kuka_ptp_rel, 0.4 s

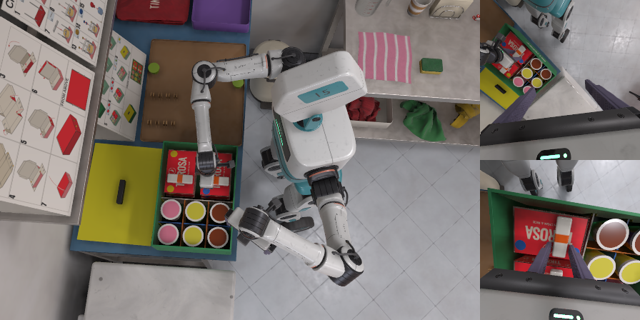R joints 93 5 -98 89 -87 82 -81, 413 44 133, 0 0 -100, 27 96 0, 45. L joints 165 52 -126 93 -47 115 -104, 337 330 494, 0 0 -100, -64 77 0, 128. Torso joints 396. Base. Camera 434 482 1836, -9 -28 -96, -98 22 3

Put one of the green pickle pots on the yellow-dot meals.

R: PTP_REL {A1 1.02, A2 0.18, A3 0.91, A4 0.26, A5 0.96, A6 1.01, A7 0.01}
